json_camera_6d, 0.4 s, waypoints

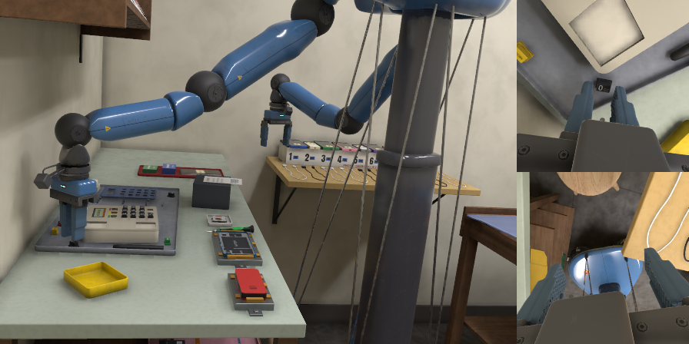R 63 -111 2026, -8 97 21, 82 -5 57, 94. L -404 131 1163, -8 97 21, 83 18 -52, 24. Base. Camera 441, 8 -97 -21
{"right": {"position": [0.063, -0.111, 2.026], "rotation": [-0.561, -0.218, 0.799, 0.823, -0.049, 0.565], "gripper": 0.094}, "left": {"position": [-0.404, 0.131, 1.163], "rotation": [0.547, -0.132, 0.827, 0.833, 0.181, -0.523], "gripper": 0.024}, "base": [0.000, 0.000, 0.000]}

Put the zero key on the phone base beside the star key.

{"right": {"position": [0.063, -0.111, 2.027], "rotation": [-0.561, -0.218, 0.799, 0.823, -0.049, 0.565], "gripper": 0.094}, "left": {"position": [-0.404, 0.145, 1.166], "rotation": [0.546, -0.132, 0.827, 0.834, 0.181, -0.522], "gripper": 0.024}, "base": [0.000, 0.000, 0.000]}
